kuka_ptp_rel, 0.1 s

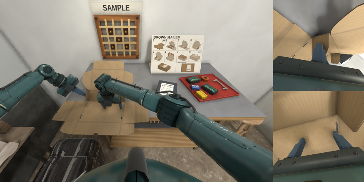R joints 68 -18 -77 45 52 -84 64, 512 138 866, 17 -1 -99, -4 -100 0, 85. L joints 57 50 -52 67 97 -76 44, 570 314 915, 19 -52 -83, 55 -65 53, 0. Torso joints 416. Base. Head 0 42. Camera 110 -2 1351, 74 0 -67, 0 -100 0

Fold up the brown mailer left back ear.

R: PTP_REL {A1 0.00, A2 0.02, A3 0.00, A4 0.05, A5 0.00, A6 -0.01, A7 0.02}
R: GRIP(85.9)
L: PTP_REL {A1 -0.17, A2 -1.08, A3 -0.82, A4 1.66, A5 -2.34, A6 1.31, A7 0.37}
